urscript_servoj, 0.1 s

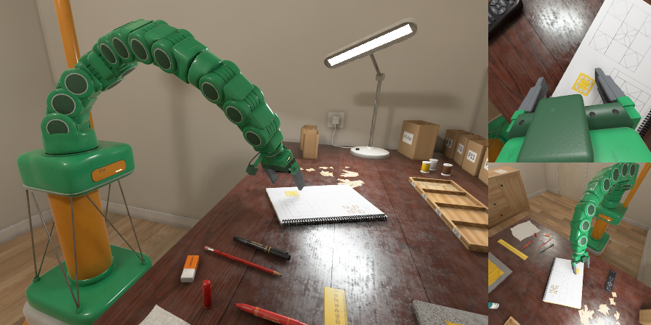R joints -34 19 28 14 3 15 -87, 830 126 798, 28 42 -86, 90 -42 8, 94. Camera 968 -623 1103, -34 89 -30, 94 35 -1
servoj([-0.5938, 0.3288, 0.4886, 0.2473, 0.0536, 0.2638, -1.5201])
rq_move(0)

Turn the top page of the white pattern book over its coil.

servoj([-0.5961, 0.3311, 0.4956, 0.2462, 0.0636, 0.2634, -1.5468])
